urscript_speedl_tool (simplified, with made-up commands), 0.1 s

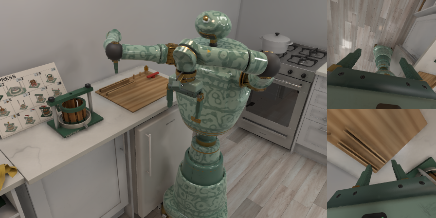R -288 703 1625, -1 100 0, 22 0 -98, 56. L 81 515 846, 0 100 0, -79 0 61, 110. Base. Camera 894, 1 52 85, 100 -2 0

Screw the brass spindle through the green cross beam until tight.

right: speedl(in_tool([0.165, -0.168, 0.039, 0.00, 0.00, -0.73]), a=5)
right: rq_move(126)
left: speedl(in_tool([0.000, 0.000, 0.000, 0.00, 0.00, 0.00]), a=5)
left: rq_move(0)
set_base([0.000, 0.000, 0.00])
